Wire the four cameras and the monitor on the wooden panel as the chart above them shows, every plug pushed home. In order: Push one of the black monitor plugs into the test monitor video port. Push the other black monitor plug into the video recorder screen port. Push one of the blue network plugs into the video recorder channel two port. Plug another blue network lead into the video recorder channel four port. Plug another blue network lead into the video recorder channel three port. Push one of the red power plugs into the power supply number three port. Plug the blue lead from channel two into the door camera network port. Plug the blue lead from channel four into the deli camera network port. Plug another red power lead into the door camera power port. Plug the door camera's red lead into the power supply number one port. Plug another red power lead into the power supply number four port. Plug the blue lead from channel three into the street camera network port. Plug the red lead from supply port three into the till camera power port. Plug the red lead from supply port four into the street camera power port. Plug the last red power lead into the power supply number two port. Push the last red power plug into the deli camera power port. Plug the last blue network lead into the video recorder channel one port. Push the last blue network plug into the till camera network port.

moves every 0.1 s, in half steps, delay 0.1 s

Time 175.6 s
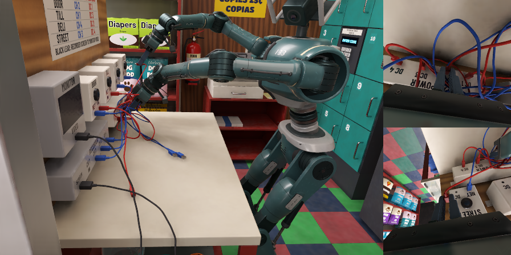C522 R446551558442582498503500400011e537505605 L437593505433574496505499400011e525535455

hold
hold
hold
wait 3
L502498501
L512498501
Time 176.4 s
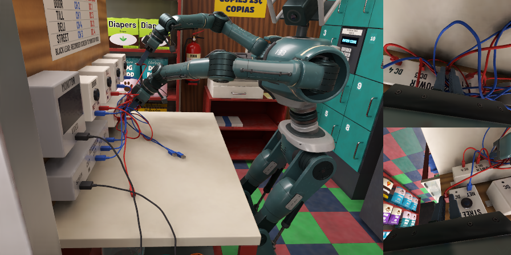C522 R446551558442582499503500400011e537505605 L437593505433575496505499400011e525535455

L526498501
L538500502
L548500501
L558502501
R500500500 L559504502
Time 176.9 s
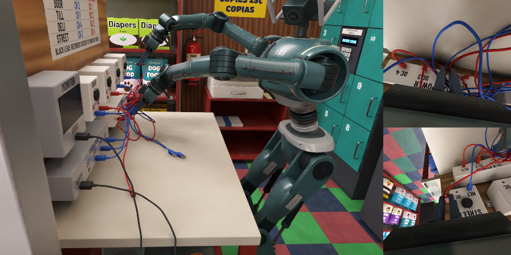C522 R445551559442582499503500400011e537505605 L445593505433574496504499400011e526531450

L557506502
L548506501
L532502500
L517502500
hold
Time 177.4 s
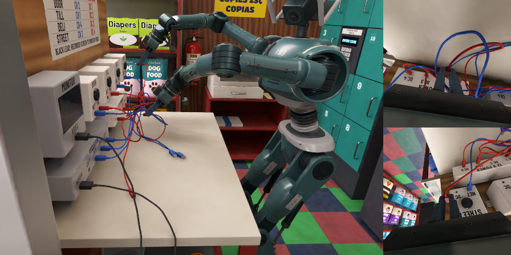C522 R445551559442582499503500400011e537505605 L459594506433574496505499400011e527528444

hold
hold
hold
hold
hold
hold
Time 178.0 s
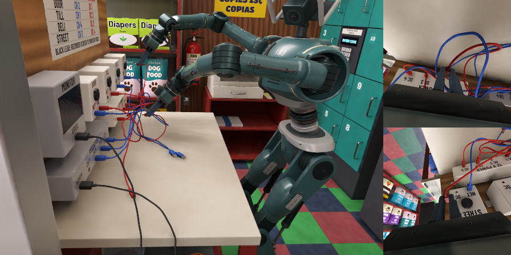C522 R445551558442582499503500400011e537505605 L459594506433574496505499400011e527528444

L497496493
L492494483
L483492476
L474490475
L460490480
L452494492
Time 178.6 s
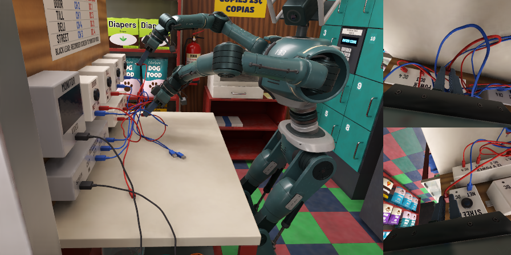C522 R445551558442582499503500400011e537505605 L456593501433574496504499400011e527527441

L451498500
L456500504
L468502515
L480506522
L486506524
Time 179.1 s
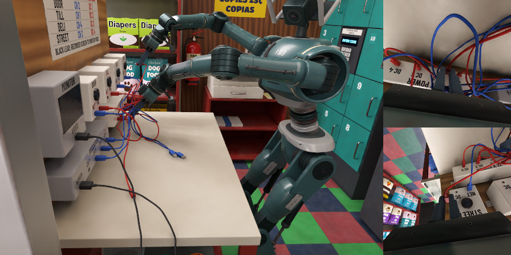C522 R445551558442582499503500400011e537505605 L444592502433574496505499400011e526531449

L488504521
L487502513
L482502505
L480502501
L483500500
